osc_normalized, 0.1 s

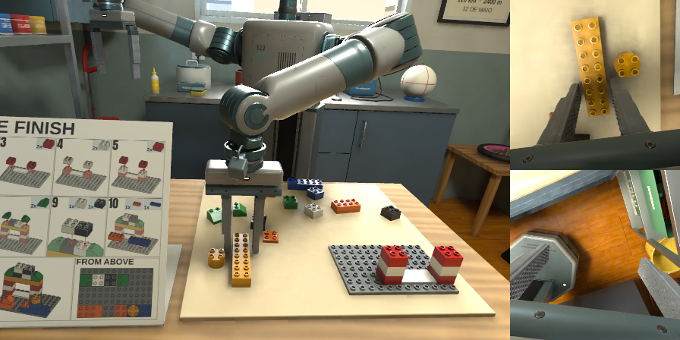R 484 -360 271, 0 0 -100, 0 -100 0, 128. L 749 212 28, -1 1 -100, 48 -87 -1, 41. Base. Camera 1198 438 399, -83 -39 -39, -44 90 5

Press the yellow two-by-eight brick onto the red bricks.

[0.000, 0.000, 0.000, 0.000, 0.000, 0.000, -1.00, 0.000, 0.000, 0.000, 0.000, 0.000, 0.000, 0.35, 0.000, 0.000, 0.000]
